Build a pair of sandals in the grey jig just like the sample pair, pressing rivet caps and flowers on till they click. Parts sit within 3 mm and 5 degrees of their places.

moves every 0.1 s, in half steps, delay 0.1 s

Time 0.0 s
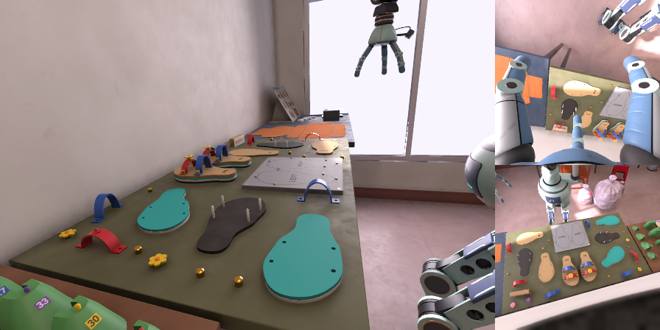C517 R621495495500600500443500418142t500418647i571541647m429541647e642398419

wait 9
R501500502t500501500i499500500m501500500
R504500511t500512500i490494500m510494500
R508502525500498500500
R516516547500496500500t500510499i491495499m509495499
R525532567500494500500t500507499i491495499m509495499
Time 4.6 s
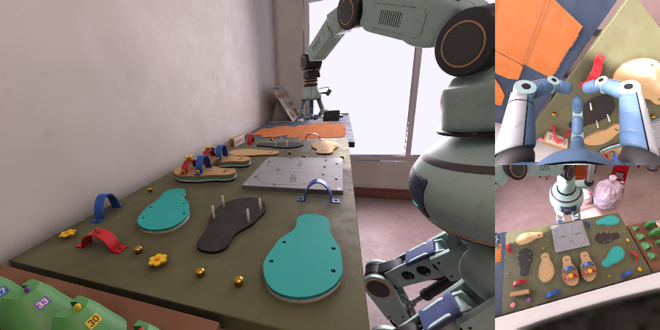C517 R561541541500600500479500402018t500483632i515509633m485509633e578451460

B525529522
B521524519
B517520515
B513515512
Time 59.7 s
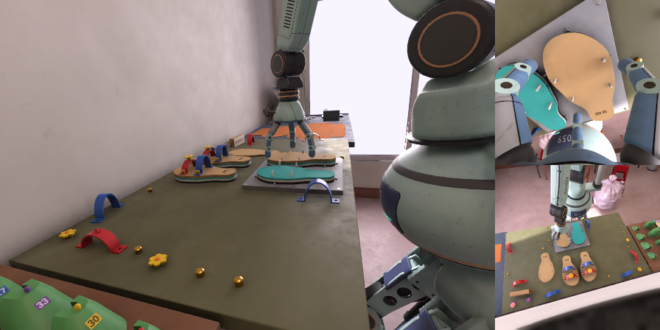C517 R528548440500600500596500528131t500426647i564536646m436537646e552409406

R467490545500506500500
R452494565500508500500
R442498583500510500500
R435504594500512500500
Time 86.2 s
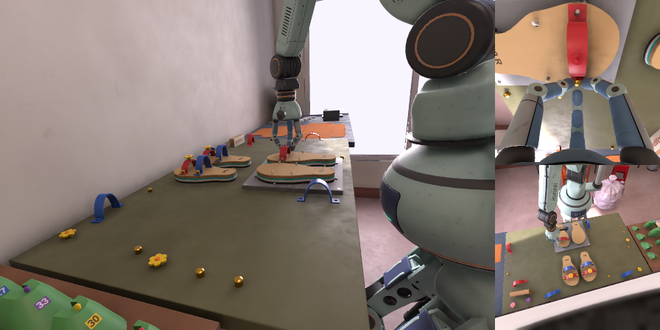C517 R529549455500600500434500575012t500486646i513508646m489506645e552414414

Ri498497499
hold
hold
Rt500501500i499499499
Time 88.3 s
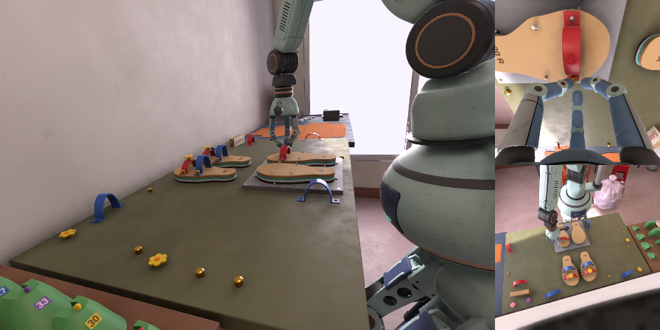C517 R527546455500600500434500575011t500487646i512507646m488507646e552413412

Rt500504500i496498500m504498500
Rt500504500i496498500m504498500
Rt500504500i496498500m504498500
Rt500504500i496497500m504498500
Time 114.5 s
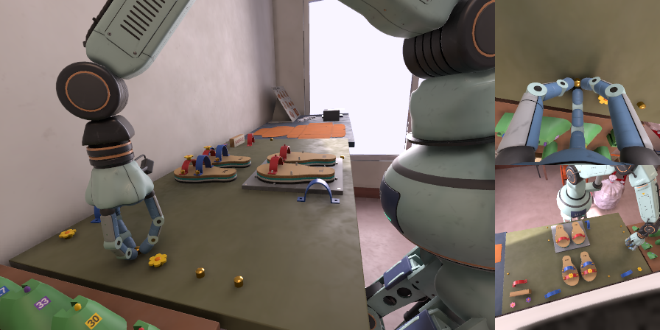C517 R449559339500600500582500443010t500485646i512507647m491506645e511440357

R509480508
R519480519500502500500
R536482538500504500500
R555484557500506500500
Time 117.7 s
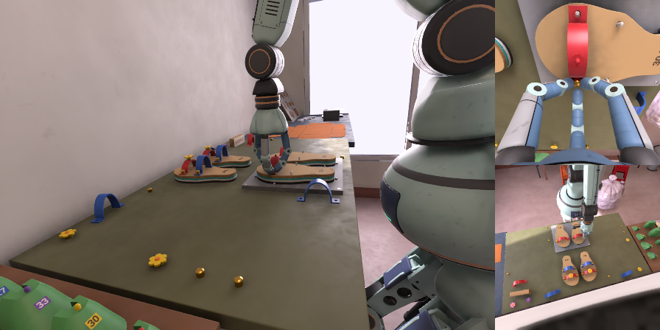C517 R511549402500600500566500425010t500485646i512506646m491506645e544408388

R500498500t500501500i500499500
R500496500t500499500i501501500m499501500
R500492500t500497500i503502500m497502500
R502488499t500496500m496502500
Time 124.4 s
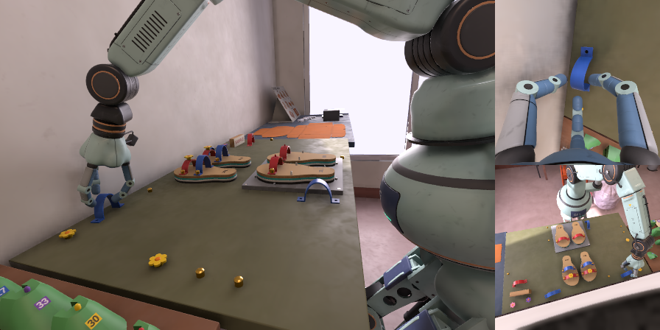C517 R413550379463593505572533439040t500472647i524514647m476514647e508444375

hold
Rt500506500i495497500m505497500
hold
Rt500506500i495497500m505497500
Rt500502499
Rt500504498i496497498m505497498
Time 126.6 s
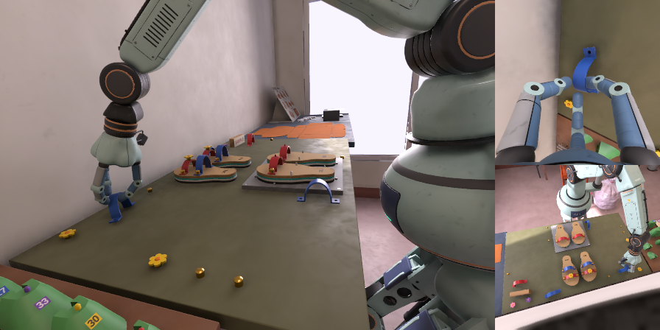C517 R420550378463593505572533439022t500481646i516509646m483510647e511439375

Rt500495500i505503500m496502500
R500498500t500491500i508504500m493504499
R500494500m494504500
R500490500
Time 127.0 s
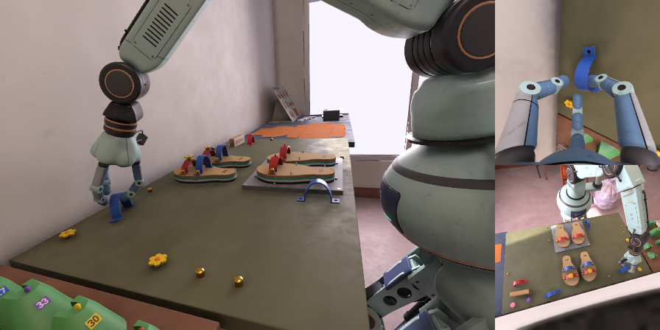C517 R420550378463593505572533439035t500474646i522513646m478513646e511438375

R500488500t500499500
R500484500
R500480500m499500500
R500478500
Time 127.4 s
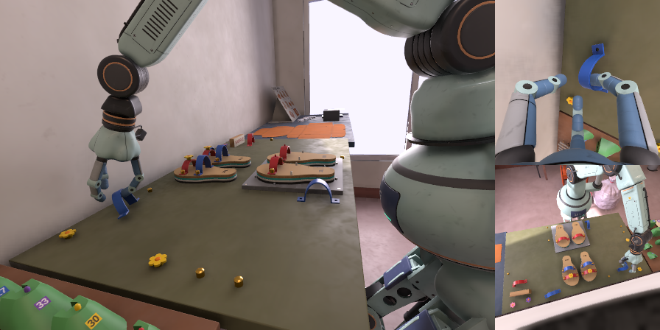C517 R420547378463593505572533439039t500472646i524513646m477514647e512437375

R500486500
hold
R500500500
hold
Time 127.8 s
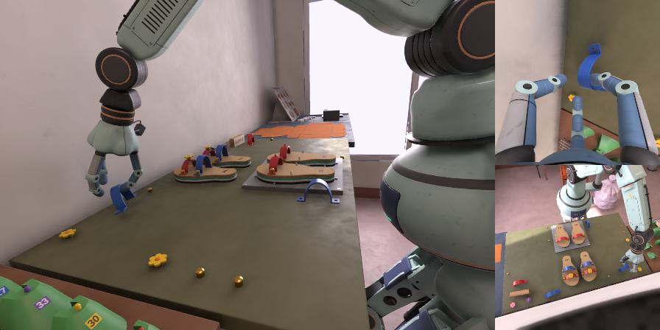C517 R420544378463593505572533439039t500472646i524513646m476514647e513435375

hold
hold
R502500499499500492500t500501500i499500500m502499500
R504498501497500480500t500505498i494497498m507496497
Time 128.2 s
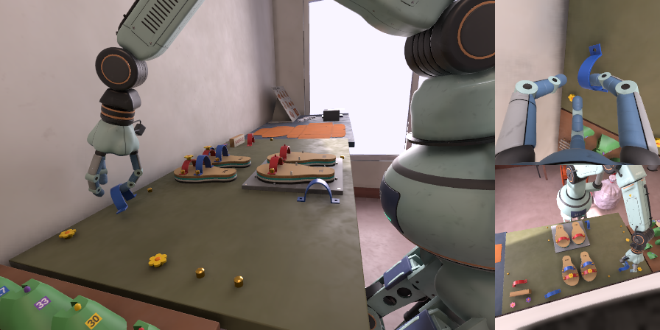C517 R420544377465594505573531439039t500473646i524513646m476514647e513436375

R504500501494500464500t500502499i497499499m504498499
R508500499492500452500t500500501i500500501m499501500
R508504497495498460500
R506506498497498472500
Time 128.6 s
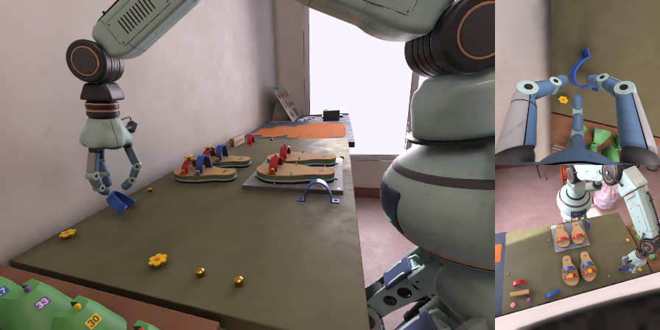C517 R422544377491600501578508438034t500474646i522513646m479512646e508444375

R504504499497500486500
hold
hold
hold
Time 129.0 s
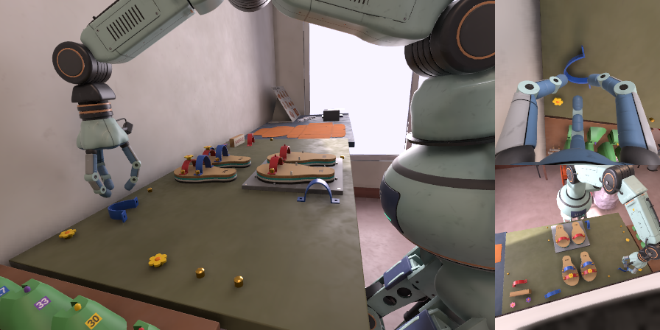C517 R423545377500600500579500439037t500474647i523513647m477513646e504452376

R503498501500502500500t500497500i502501500m497501501
R507498502500504500500t500485500i513507500m487507501
R511502502500508500500t500479499i518510499m482510500
R516504503500512500500
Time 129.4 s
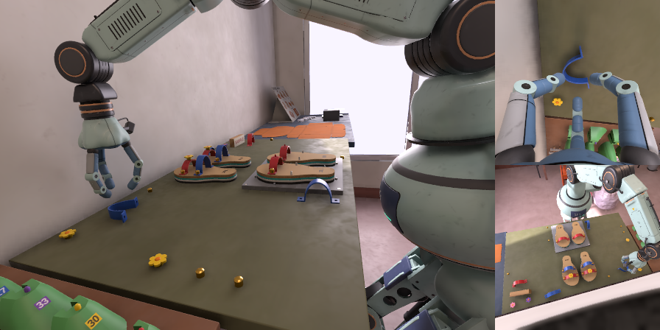C517 R424545378500600500577500436059t500461647i532518647m468519647e505451376

R520508504500516500500
R523510505500518500500i503502500
R523512507500518500500
R523514507499518498500
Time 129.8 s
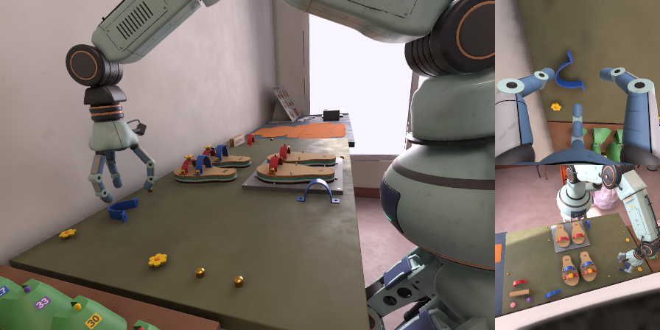C517 R429547379499600500568500427078t500452646i541523646m459524646e507446377

R521512506499516498500
R518512504500514500500
R513512502500510500500
R507508502500506500500
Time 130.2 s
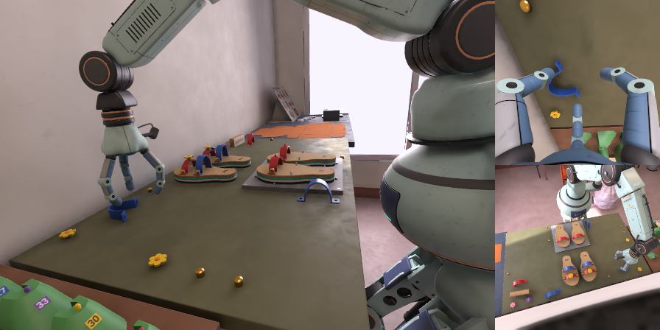C517 R433550379500600500560500420078t500452646i541523646m459524646e508444377

R503504501
hold
R500500500
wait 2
R500504500498502501500
R499508498496504499500
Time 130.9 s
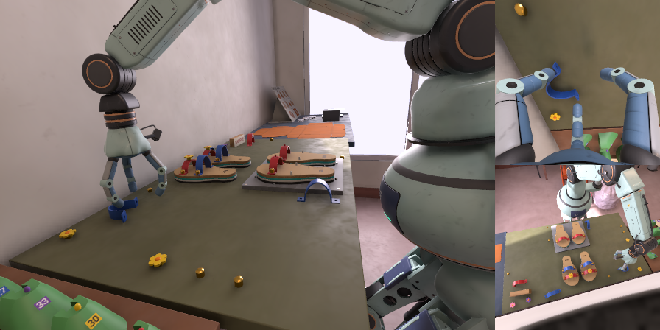C517 R433551380500600499558500419078t500452646i541523646m459524646e508444377

R499510498497504499500
R500510500
R502510499
R500508500
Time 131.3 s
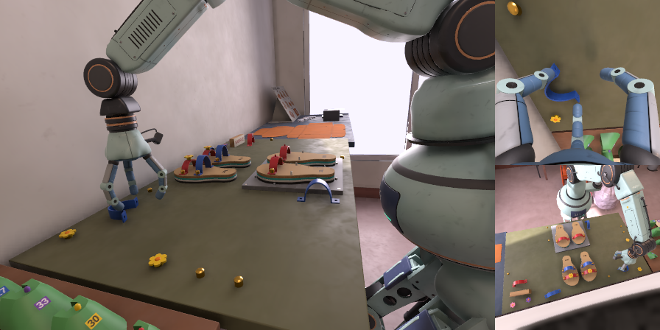C517 R433553379500600498557498418078t500452646i541523646m459524646e507446378

R500506500
R500506500
R500506500
R500504500
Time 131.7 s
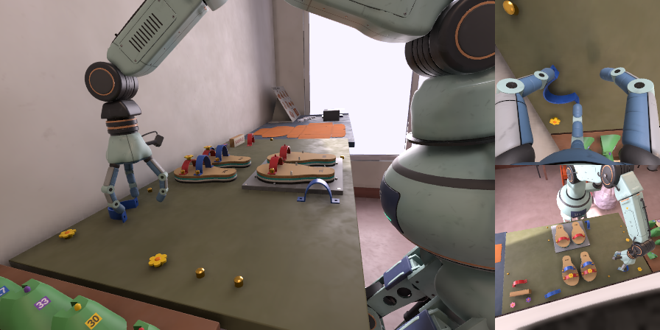C517 R433554379500600498557498418078t500452646i541523646m459524646e507446378

R500500500t500500501
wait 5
R502502499
R504502499
R506502500
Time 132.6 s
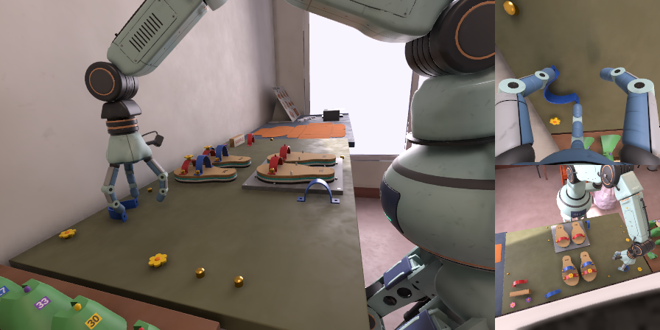C517 R433554379500600498557499418078t500453647i541523646m459524646e507446378

R509502501
R509504501
R509504501
R509506501
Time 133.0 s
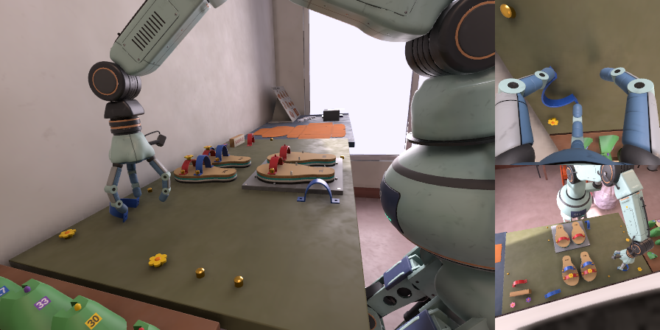C517 R435554380500600498557499418078t500452647i541523646m459524646e508444378

R509506501
R509506501
R509506501
R508508499
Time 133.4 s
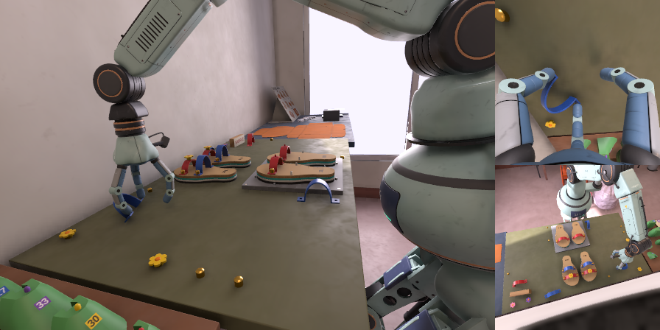C517 R437555380500600498557498418078t500453647i541523646m459524646e508443378

R504508501
R502508499
R502508499
hold
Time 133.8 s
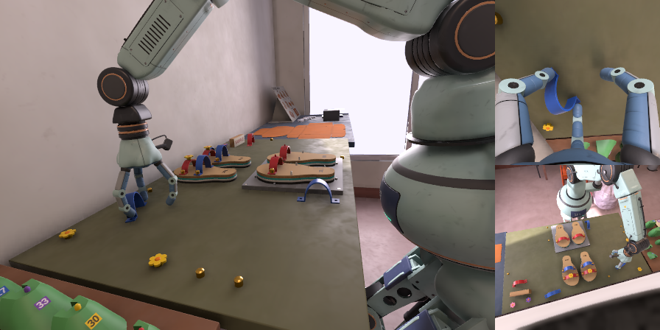C517 R438557380500600498557498418078t500453647i541523646m459524646e508444378

R500502500
hold
hold
R500490500
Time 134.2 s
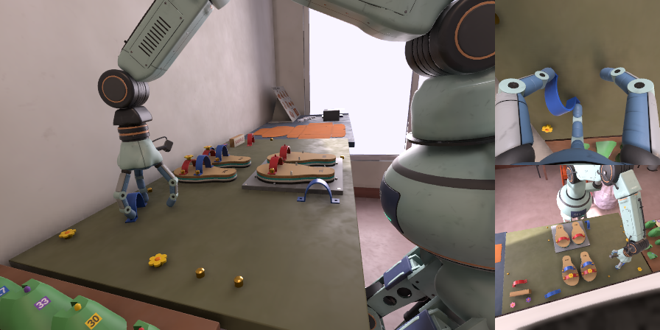C517 R439558380500600498557498418078t500453647i541523646m459524646e508444378

R500480500
R500466500
R500456500
R500456500
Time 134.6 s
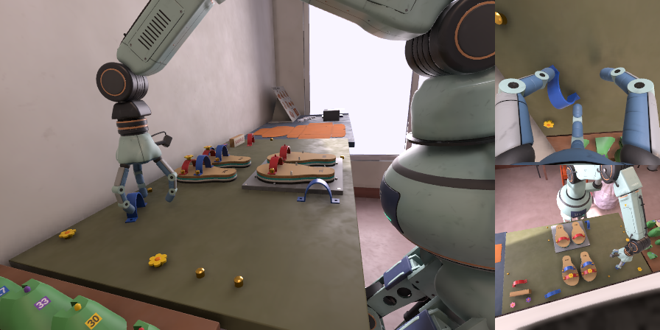C517 R438552380500600498557498418078t500453647i541523646m459524646e510440378

R500466500
R500482500
hold
hold
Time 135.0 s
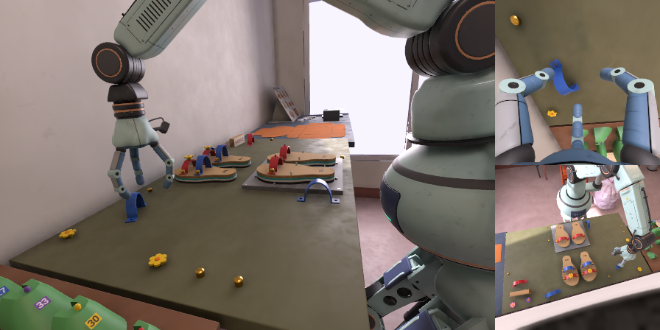C517 R438546380500600498557498418078t500453647i541523646m459524646e512438378

R497500499500496500500t500506499i495497500m505497500
R497500499500490500500t500512499i490494500m510494500
R492498496500484500500t500512500i490494500m510494500
R490498495500476500500t500512500i490494500m510494500
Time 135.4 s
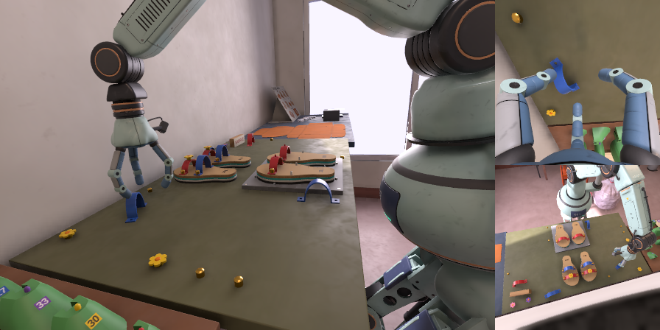C517 R438546380500600498561498421064t500461646i535520647m465520646e511438378

R487498494501470502500t500511500i490494500m510494500
R485498493503466501500t500504499i494497499m505497499
R482496491503464501500t500513496i483490494m517490494
R485498493500466500500t500503500i496498499m504498499
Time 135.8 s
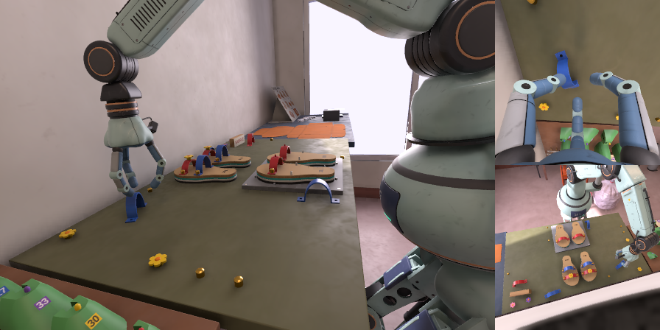C517 R435545378500600499576499435042t500471646i526514646m474515646e510440377

R485500494500468500500t500512496i485492494m515492494
R488500496502472499500t500496502i504503503m496503503
R492500496503482501500i506503503m495503503
R494502496501490502500i509505504
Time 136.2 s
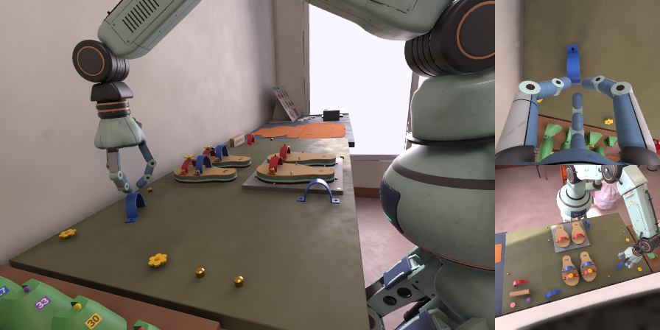C517 R432545377501600500590500457024t500478645i516509644m483510644e509443376

hold
R500500500500498500500
hold
hold
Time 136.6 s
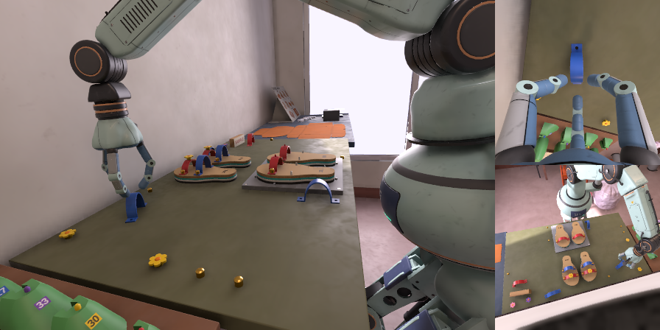C517 R432545376500600500592500460036t500474646i523513647m478513646e509443375

R498506501
R497514499
R497518499
R500518500
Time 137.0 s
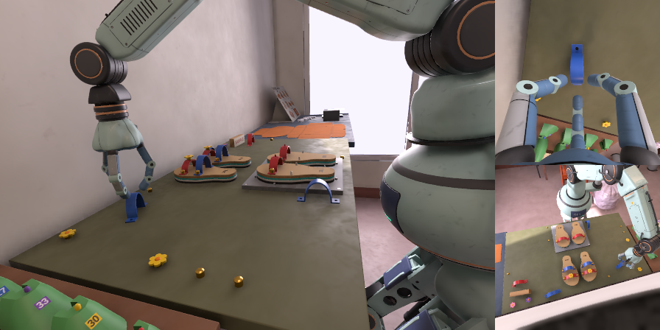C517 R431547376500600500592500460036t500474646i523513647m478513646e508445375

R500514500
R500510500
R500506500
hold
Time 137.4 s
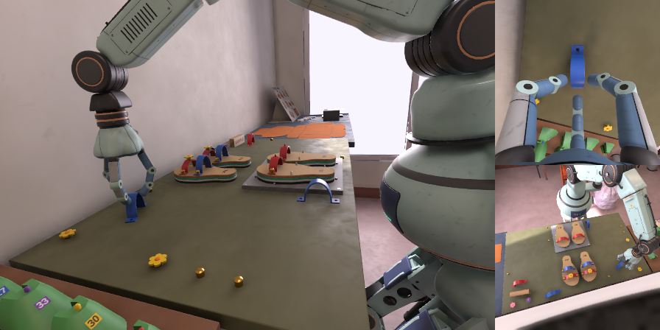C517 R431550376500600500592500460036t500474646i523513647m478513646e507446375

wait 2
Rt500504500i496498500m504497500
hold
Rt500504500i495497500
Rt500504500i496498500m503498500
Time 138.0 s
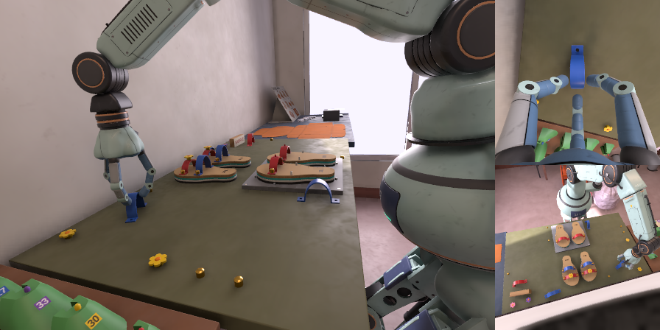C517 R431550376500600500592500460031t500476646i521512647m480511647e507446375

Rt500502500i497498499m503498499
Rt500502499i497498498m504498498
Rt500502499i496497498m504498499
Rt500503499i497498499
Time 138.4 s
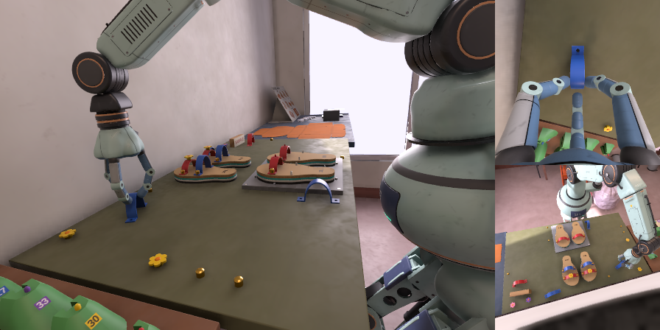C517 R431550376500600500592500460023t500479646i517510646m484509645e507446376

Ri498498500
hold
hold
R500494500i498497499
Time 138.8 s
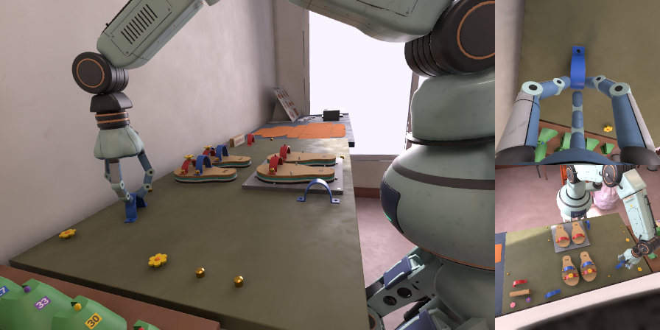C517 R431550376500600500592500460021t500480646i517511647m486508645e507446375

R502486499500502500500
R510480503500510500500
R522476507500522500500
R539472516500544500500
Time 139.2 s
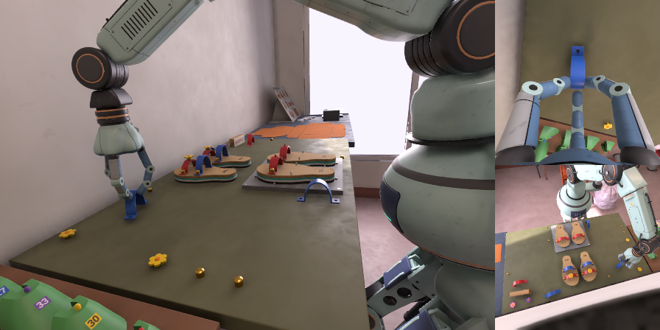C517 R433547377500600500589500455021t500480646i517511647m486508645e509441376

R558472522499562498500
R575470527499578498500
R582468531500590500500
R587468532500594500500
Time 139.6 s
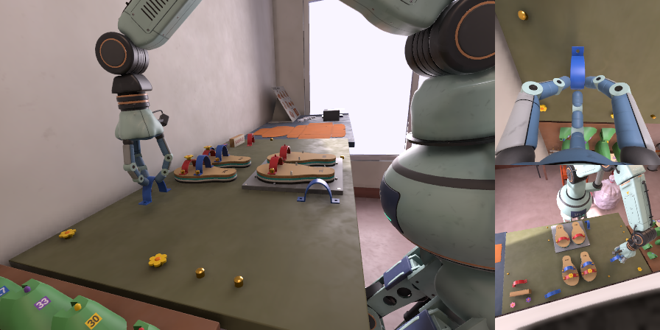C517 R446541382500600500556500417021t500480646i517511647m486508645e520427379

R587470532499594498500
R588470533499594498500
R588470533499594498500
R589472531499594498500
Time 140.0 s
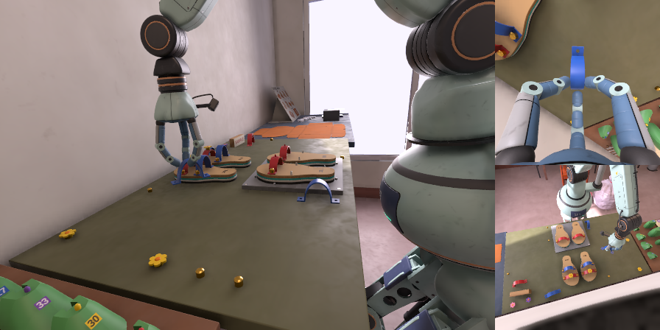C517 R466534389499600500487500401021t500480646i517511647m486508645e534414381

R587474532499594498500
R585476532499594498500
R585478532499592498500
R587482532499594498500
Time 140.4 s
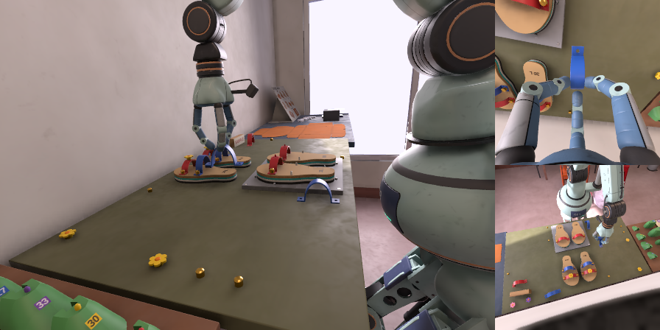C517 R485528396499600500425499433021t500480646i517511647m486508645e548405382

R589486531499594498500
R588492533499594498500i499496499
R588498533501594497500
R585508532501592497500
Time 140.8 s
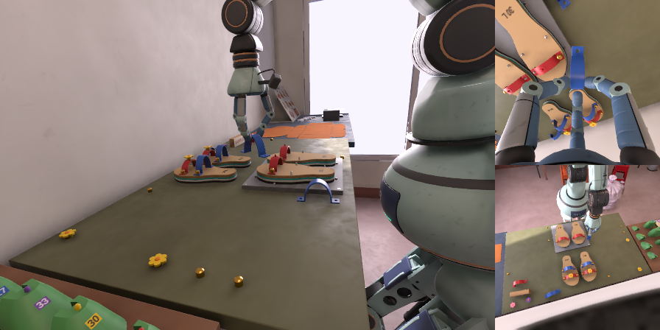C517 R505526403499600500400499499021t500480646i517510647m486508645e561399382

R586516530499592498500
R577526528499584498500
R566536526499570498500
R546542518499550498500
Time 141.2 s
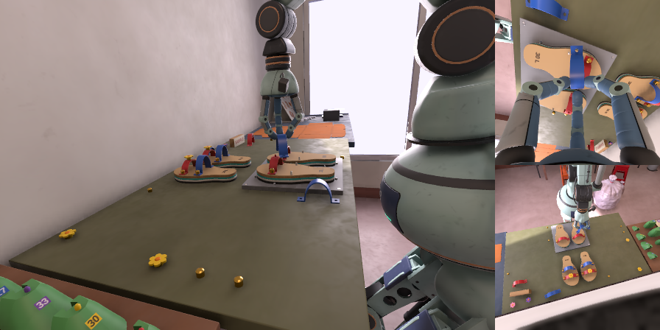C517 R522530410500600499421500561021t500480646i517510647m486508645e565398383

R529538511502530499500
R514522504502514499500
R504506501
hold
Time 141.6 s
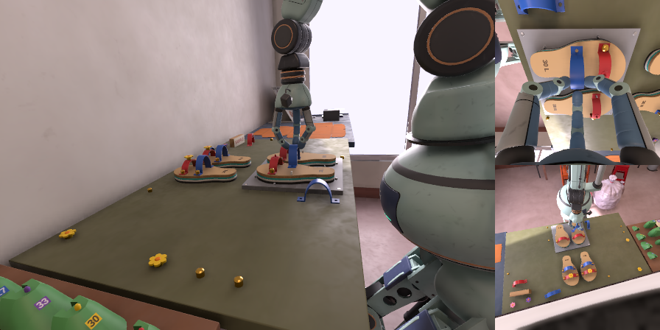C517 R528537412500600500435500576021t500480646i517510647m486508645e562399385

hold
R497506499501502502500
R497510497
R497510499
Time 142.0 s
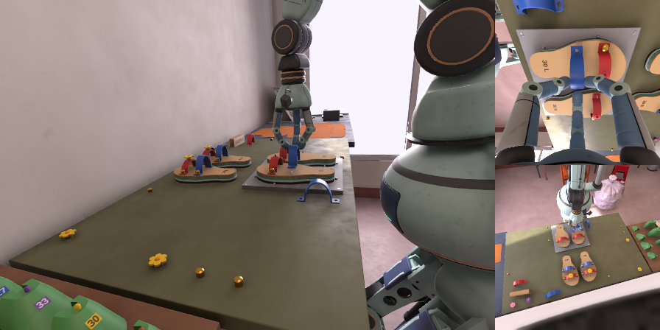C517 R528538411499600500435499576021t500480646i517510647m486508645e561399386

R498506501i497498499
R500506500
R500508500
R500510500
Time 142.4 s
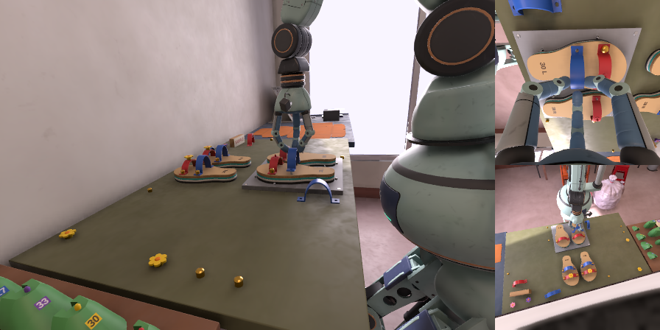C517 R528539411499600500435499576021t500480646i517510647m486508645e560400387

R500510500
R500508500
R500508500
hold
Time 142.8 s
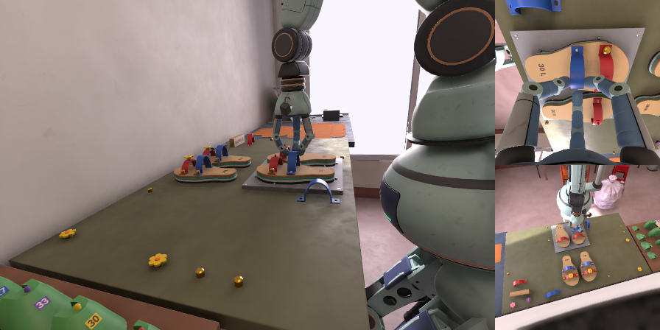C517 R528541411499600500435500576021t500480646i517510647m486508645e558401388

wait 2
R500500500t500501500i499498499
R500498500t500499500i499500500
R500492500t500498500i502501500m498501500
R500486500t500496500i503502500m496502500
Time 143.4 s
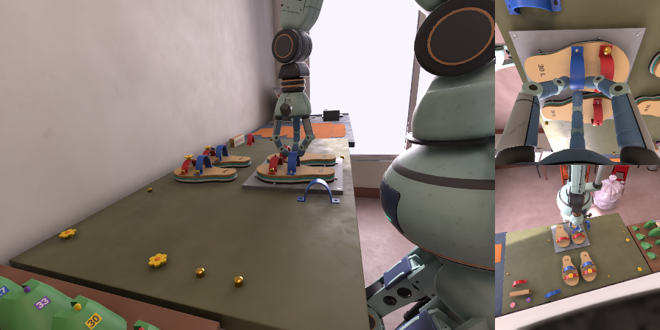C517 R528541411499600500435499576021t500479646i517510647m486508645e558401388

R500480500
R500478500t500499500i503501500m496502501
R500486500m496502501
Rm497502501
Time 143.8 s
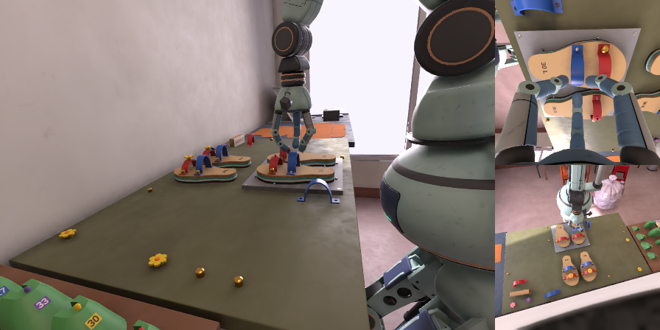C517 R528537411499600500435499576029t500476646i520512647m482510646e562399385

hold
hold
R491498492500496500500t500502499i496497498m503498499
R478494480500490500500t500511496i485491493m514492494
